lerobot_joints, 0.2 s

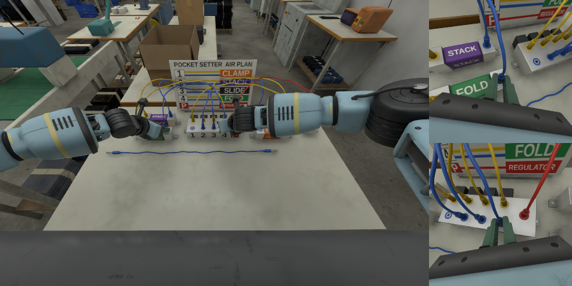R joints 115 21 -116 90 45 -44 77, 635 -49 872, 63 23 -75, 34 -94 0, 12. L joints 101 51 -98 98 56 -35 34, 620 217 868, 59 -34 -73, -50 -87 0, 12. Torso joints 433. Base. Head 0 52. Camera 175 0 1337, 61 0 -79, 0 -100 0
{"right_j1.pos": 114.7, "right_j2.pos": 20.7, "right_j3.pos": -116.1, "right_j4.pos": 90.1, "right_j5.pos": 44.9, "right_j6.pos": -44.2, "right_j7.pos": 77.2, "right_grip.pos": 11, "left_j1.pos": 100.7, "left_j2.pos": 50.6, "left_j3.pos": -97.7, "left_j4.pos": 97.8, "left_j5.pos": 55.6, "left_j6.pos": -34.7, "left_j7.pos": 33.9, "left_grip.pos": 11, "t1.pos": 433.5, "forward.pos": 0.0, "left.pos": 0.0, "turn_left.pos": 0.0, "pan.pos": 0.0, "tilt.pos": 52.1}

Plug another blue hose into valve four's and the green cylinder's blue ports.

{"right_j1.pos": 114.6, "right_j2.pos": 20.7, "right_j3.pos": -116.1, "right_j4.pos": 90.4, "right_j5.pos": 44.8, "right_j6.pos": -44.4, "right_j7.pos": 77.4, "right_grip.pos": 0, "left_j1.pos": 100.6, "left_j2.pos": 50.7, "left_j3.pos": -97.7, "left_j4.pos": 98.0, "left_j5.pos": 55.4, "left_j6.pos": -34.7, "left_j7.pos": 34.1, "left_grip.pos": 0, "t1.pos": 434.5, "forward.pos": 0.0, "left.pos": 0.0, "turn_left.pos": 0.0, "pan.pos": 0.0, "tilt.pos": 52.1}
